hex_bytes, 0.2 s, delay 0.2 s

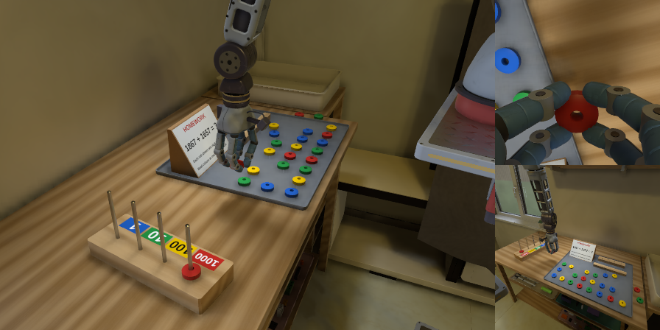R -23 465 840, 0 100 0, -61 0 -79, 8, tips 19 -12 146, 18 12 146, -18 11 145, -18 -13 146. Base. Camera 587, 0 49 87, 100 -1 0

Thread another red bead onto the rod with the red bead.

8C5A28752800800800FFF800800800800800800800800800800800800800800800
